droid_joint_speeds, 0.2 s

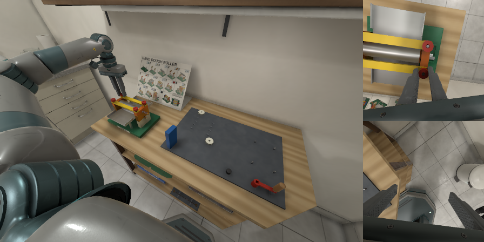R joints 72 80 -49 127 -78 110 -88, 405 -444 185, 0 0 -100, -69 -72 0, 128. L joints 126 80 -119 87 -85 96 -157, 503 656 158, 0 0 -100, -29 96 0, 22. Torso joints 616. Base. Head 29 44. Camera 126 41 545, 63 35 -70, 49 -87 0

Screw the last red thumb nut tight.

[0.00, 0.00, 0.00, 0.00, 0.00, 0.00, 0.00, 0.00, 0.00, 0.00, 0.00, 0.00, 0.00, 0.00, 0.00, 1.00, 0.000, 0.000, 0.000, 0.00, 0.00, 0.00]
